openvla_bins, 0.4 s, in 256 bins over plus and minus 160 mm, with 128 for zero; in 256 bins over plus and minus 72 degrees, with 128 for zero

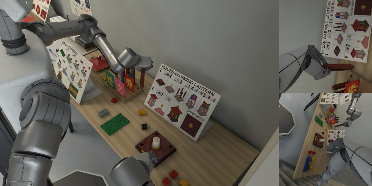R 47 288 725, 51 67 54, -17 -54 83, 104, tips 9 -10 133, 25 112 135, 7 113 135, -11 113 131. L 21 -137 1264, -15 20 97, -97 16 -18, 5, tips 16 -36 134, 18 -65 136, 7 -48 68, -11 -46 60. Base. Camera 1031, 1 -74 -67

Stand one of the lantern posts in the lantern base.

128 128 128 128 128 128 255 128 128 128 128 128 128 128 128 128 128 128 128 139 168 66 128 145 143 0 128 128 128 128 128 128 128 128 128 128 128 128 128 128 128
